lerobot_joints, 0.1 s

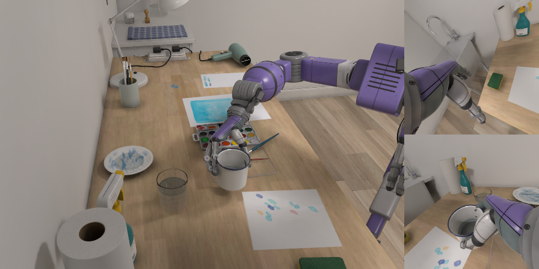R joints -25 69 64 113 87 -40 52, 481 -445 841, 39 57 -72, 82 -58 -2, 76, tips 15 3 125, 20 96 127, 4 92 125, -12 91 122. L joints 153 12 -81 104 80 -99 90, 479 -73 1003, 0 0 -100, -100 0 0, 96, tips 15 12 123, 21 -106 124, 4 -106 125, -13 -107 122. Torso joints 244. Camera 1129 -53 1432, -67 -51 -54, -60 80 -1
{"right_j1.pos": -25.0, "right_j2.pos": 68.6, "right_j3.pos": 64.2, "right_j4.pos": 112.9, "right_j5.pos": 86.6, "right_j6.pos": -40.2, "right_j7.pos": 52.0, "right_grip.pos": 79, "right_thumb_x.pos": 15.1, "right_thumb_y.pos": 3.2, "right_thumb_z.pos": 124.6, "right_index_x.pos": 20.2, "right_index_y.pos": 95.9, "right_index_z.pos": 127.0, "right_middle_x.pos": 4.5, "right_middle_y.pos": 92.2, "right_middle_z.pos": 125.2, "right_ring_x.pos": -12.4, "right_ring_y.pos": 91.3, "right_ring_z.pos": 121.6, "left_j1.pos": 152.7, "left_j2.pos": 11.7, "left_j3.pos": -80.7, "left_j4.pos": 103.7, "left_j5.pos": 80.4, "left_j6.pos": -99.3, "left_j7.pos": 90.3, "left_grip.pos": 100, "left_thumb_x.pos": 15.1, "left_thumb_y.pos": 12.0, "left_thumb_z.pos": 123.1, "left_index_x.pos": 21.1, "left_index_y.pos": -105.7, "left_index_z.pos": 124.2, "left_middle_x.pos": 4.0, "left_middle_y.pos": -106.2, "left_middle_z.pos": 125.3, "left_ring_x.pos": -12.5, "left_ring_y.pos": -106.9, "left_ring_z.pos": 121.6, "t1.pos": 243.5}

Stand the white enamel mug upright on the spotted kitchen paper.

{"right_j1.pos": -24.0, "right_j2.pos": 70.3, "right_j3.pos": 62.1, "right_j4.pos": 116.3, "right_j5.pos": 92.8, "right_j6.pos": -40.1, "right_j7.pos": 45.5, "right_grip.pos": 64, "right_thumb_x.pos": 18.9, "right_thumb_y.pos": 42.4, "right_thumb_z.pos": 118.6, "right_index_x.pos": 19.9, "right_index_y.pos": 80.6, "right_index_z.pos": 129.1, "right_middle_x.pos": 4.2, "right_middle_y.pos": 77.7, "right_middle_z.pos": 124.3, "right_ring_x.pos": -12.4, "right_ring_y.pos": 91.2, "right_ring_z.pos": 121.6, "left_j1.pos": 152.8, "left_j2.pos": 11.7, "left_j3.pos": -80.6, "left_j4.pos": 103.7, "left_j5.pos": 80.5, "left_j6.pos": -99.3, "left_j7.pos": 90.3, "left_grip.pos": 100, "left_thumb_x.pos": 15.1, "left_thumb_y.pos": 12.0, "left_thumb_z.pos": 123.1, "left_index_x.pos": 21.1, "left_index_y.pos": -105.7, "left_index_z.pos": 124.2, "left_middle_x.pos": 4.0, "left_middle_y.pos": -106.2, "left_middle_z.pos": 125.3, "left_ring_x.pos": -12.5, "left_ring_y.pos": -106.9, "left_ring_z.pos": 121.6, "t1.pos": 242.8}
